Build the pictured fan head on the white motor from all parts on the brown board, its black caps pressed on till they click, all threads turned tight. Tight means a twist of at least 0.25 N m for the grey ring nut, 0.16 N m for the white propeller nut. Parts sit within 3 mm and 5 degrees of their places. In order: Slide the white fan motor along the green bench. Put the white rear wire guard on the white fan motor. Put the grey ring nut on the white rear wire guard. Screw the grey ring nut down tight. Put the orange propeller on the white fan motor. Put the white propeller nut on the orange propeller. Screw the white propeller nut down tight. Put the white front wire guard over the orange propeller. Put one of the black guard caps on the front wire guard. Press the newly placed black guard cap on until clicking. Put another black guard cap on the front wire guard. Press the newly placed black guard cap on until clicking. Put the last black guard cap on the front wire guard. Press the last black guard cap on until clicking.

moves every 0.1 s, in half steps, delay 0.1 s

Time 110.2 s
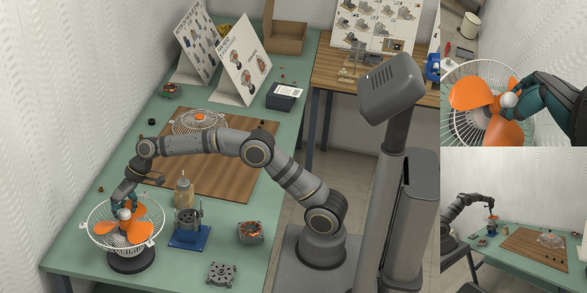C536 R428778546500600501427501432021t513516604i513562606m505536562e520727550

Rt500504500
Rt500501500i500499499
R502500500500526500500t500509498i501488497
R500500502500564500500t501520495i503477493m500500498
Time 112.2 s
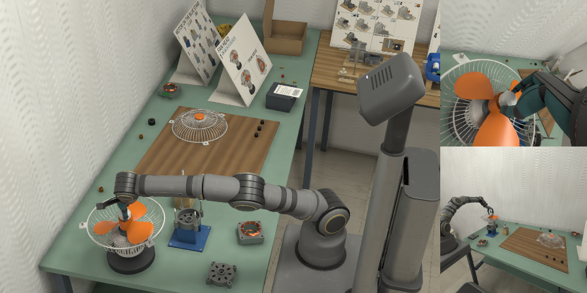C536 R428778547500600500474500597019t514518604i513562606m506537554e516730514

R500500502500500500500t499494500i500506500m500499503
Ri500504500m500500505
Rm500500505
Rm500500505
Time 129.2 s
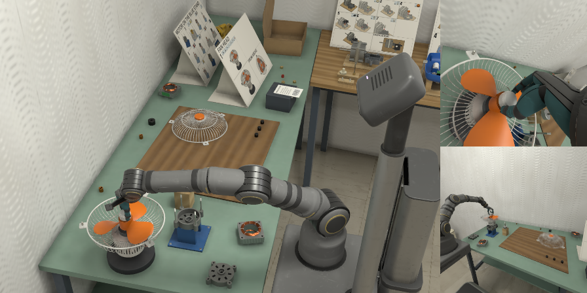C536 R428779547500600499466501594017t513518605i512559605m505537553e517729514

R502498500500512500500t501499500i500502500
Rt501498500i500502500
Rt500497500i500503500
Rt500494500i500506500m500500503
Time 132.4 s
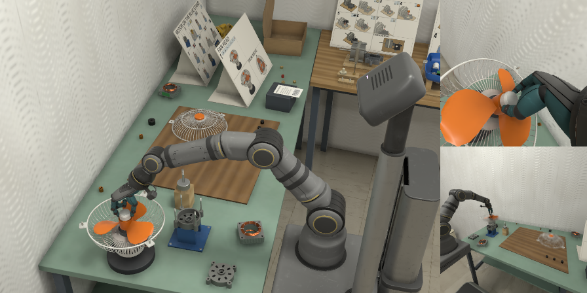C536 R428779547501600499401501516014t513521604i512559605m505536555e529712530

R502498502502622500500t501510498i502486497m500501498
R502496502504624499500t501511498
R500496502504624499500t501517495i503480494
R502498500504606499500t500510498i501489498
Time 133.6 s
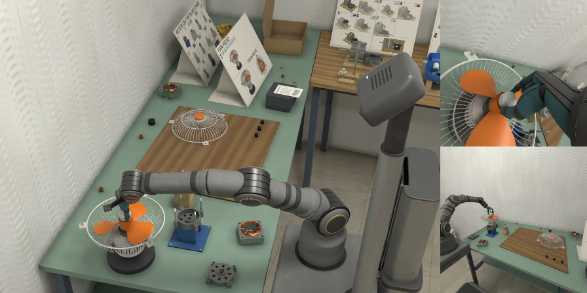C536 R428779547500600500443500582024t513514605i513565606m505537556e523719516

R502500500498378500500m500500505
R500498500500378500500
R498496502500378502500t499500500
R498494502498378502500m500500501
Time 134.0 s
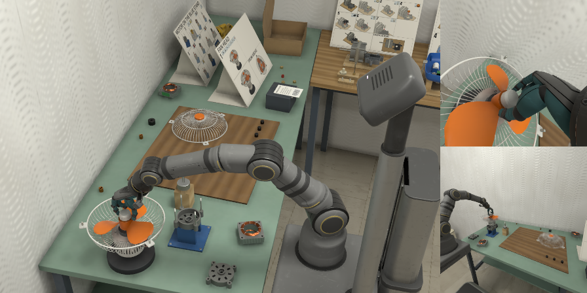C536 R429780547502600500403502523027t513512605i513567606m505537561e529712532

R498492502496378503500
R498494502496376503500t500505500i500495500
R498496502496376503500
R501498504496392503500t500505500i500494500
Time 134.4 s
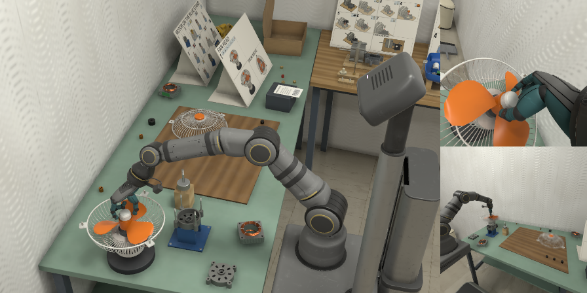C536 R428779546501600501412501452024t513514605i513564606m505536562e524721549

R503498504496428501500t500505500i500494500
R503500504498464500500t500502499i500497499
R502500502498486500500t501513497i502487496m500500499
R500500502498512500500t502523493i504476492m500500497
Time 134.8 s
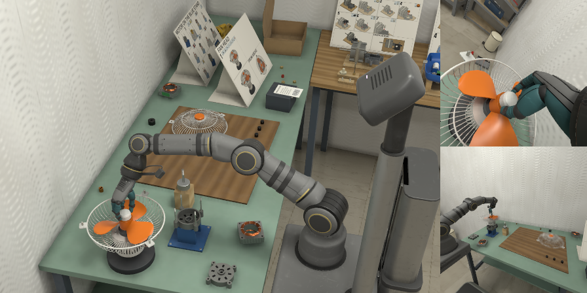C536 R428779547500600500438500421018t513518604i513560605m505536562e518732552

R500498502498548500500t503530489i505470487
R502498500500586500500i503471488m500500497
R502498502500608500500t503526491i502475490m500500497
R502498502500618500500t502518495i502482495
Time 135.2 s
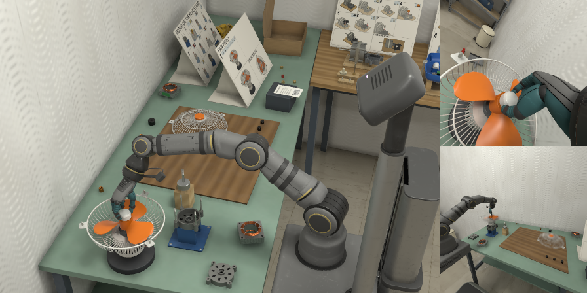C536 R428779547500600500417500444015t512520604i514558605m505537558e525720549

R502500502500620500500t503519495i503480494m500500497
R503500504500622500500
R502500502500622500500m500500498
R502498502500622500500m500500498e481514373
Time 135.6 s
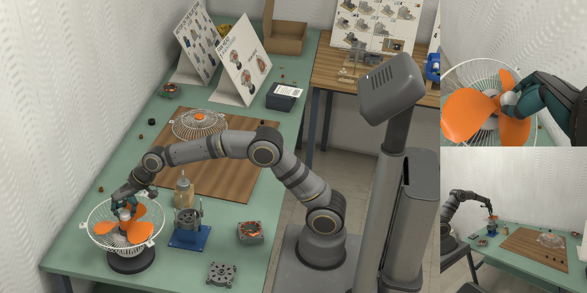C536 R428780547500600499401501512015t513520604i514559605m505537555e529712532

R500498502502622500500
R500498502504624499500
R500496502504624499500t501519494i502478492m500501499
R502498500504612499500t500513497i501485496
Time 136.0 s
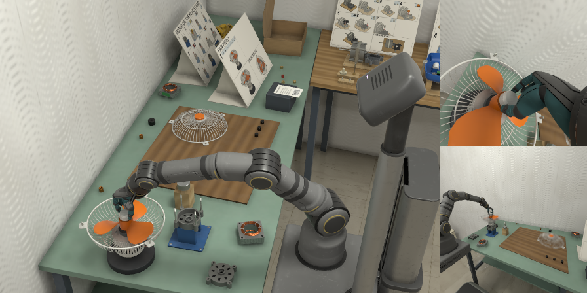C536 R428779547500600498434501575015t514520604i514559605m506537554e522721515

R502498500502578500500t500504499i500497499m500500501
R502498500502542500500t500501500i500502500m500499501
R502498500500516500500t500499500
R502498502500494500500t500499500i500502500
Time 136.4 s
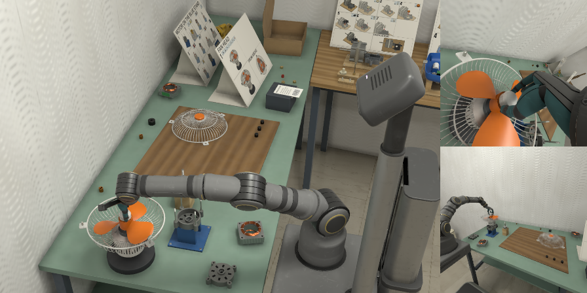C536 R428779547500600500473500596018t514518604i514561605m506537554e516730514

R500498502500454500500t500498500i500502500
R500500502500414500500t500494500i500506500m500500502
R502500502500388500500i500504500m500500505
R502500502500380500500t499496500m500500505
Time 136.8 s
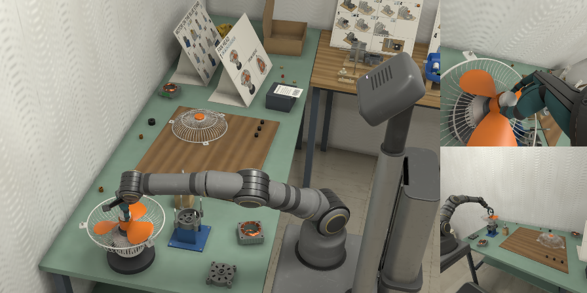C536 R428779547500600499446501584024t514514605i514565605m506536555e523720515

R502500500500378500500i499501500m500500505
R500500500500378502500m500500504
R500498500498378502500
R498494502498378502500
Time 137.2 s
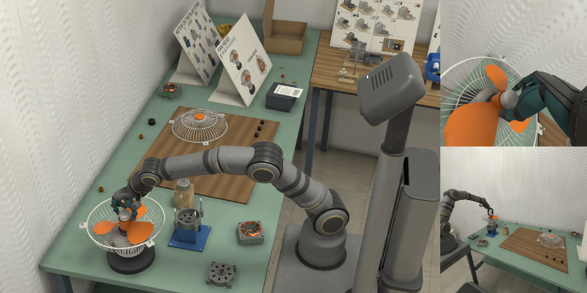C536 R429780547501600500404501527027t513512605i513567605m506536561e529712531

R498492502498376502500
R498492502496376503500t500504500i500496500
R498494502496376503500t500505500i500495500
R499496504496388503500t500505500i500495500
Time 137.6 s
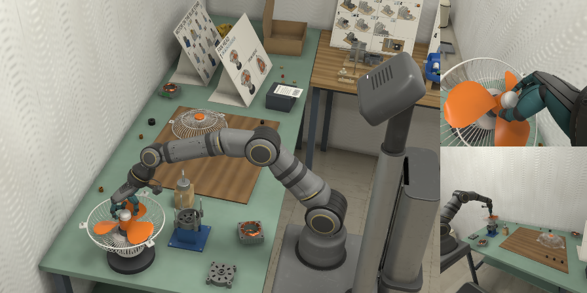C536 R428779546501600501410501455025t513513605i513565605m506536562e525720548

R501500506496422501500t500505500i500495500
R503500506496458501500t500504500i500495500
R502500502498484500500t500504499i501496499
R502500500500494500500t501515496i503483495m500500498
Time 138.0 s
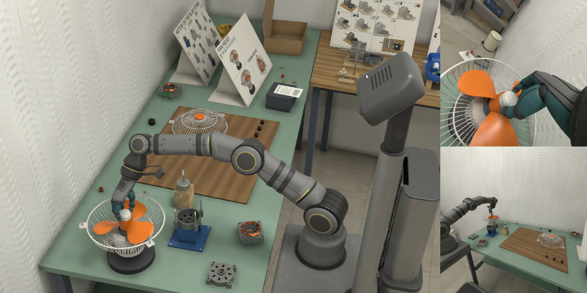C536 R428779547500600500438500421019t513518605i512561606m506536562e518732552

Rt502526491i504473490m500500497
Rt501520494i503478493
Rt500511497i502487497m500500497
hold
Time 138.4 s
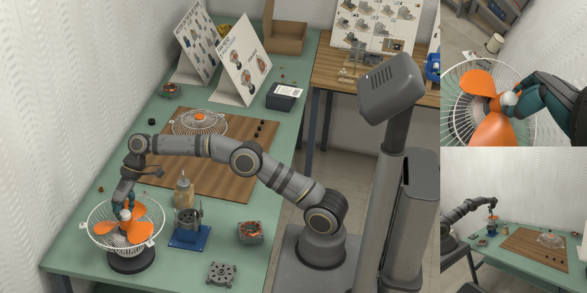C536 R428779547500600500439500420016t513520604i512559605m506536559e518732552

Rt501514497i502485496m500500497
R502498502500510500500t501512498i502487497
R500498502500542500500m500500497
R502498502500578500500
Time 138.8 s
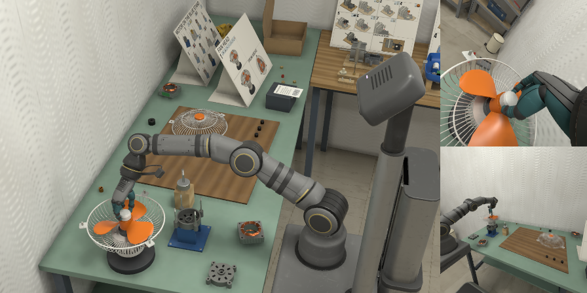C536 R428779547500600500437500422016t512519604i513560605m506536556e520729552

R502498502500606500500t502515496i501484496m500500498
R502500502500616500500t503514497i501486497m500501498
R502500502500622500500t504517495i502483495
R502500502500622500500t505519494i503479493m500501499
